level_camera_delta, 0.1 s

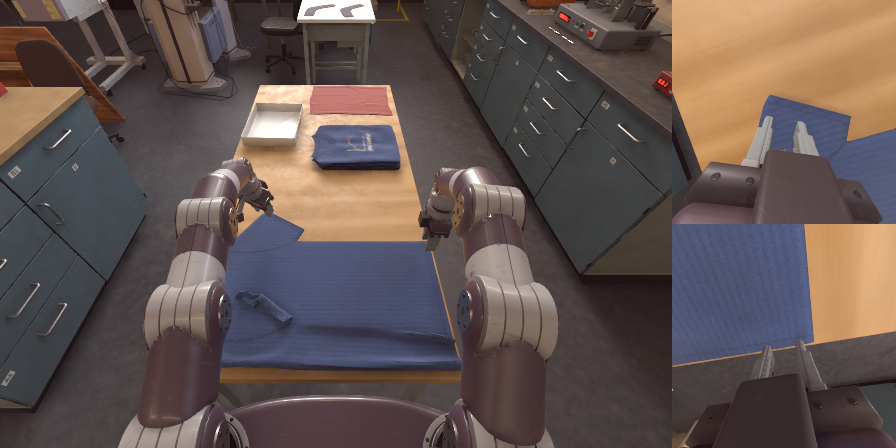R 270 707 563, -1 100 -1, 0 1 100, 32. L -226 696 686, 8 94 34, 89 9 -45, 32. Base. Head 0 48. Camera 1571, 0 75 67, 100 0 0

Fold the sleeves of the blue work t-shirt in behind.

R499508508500500500500 L499507513505483496500 B500500500
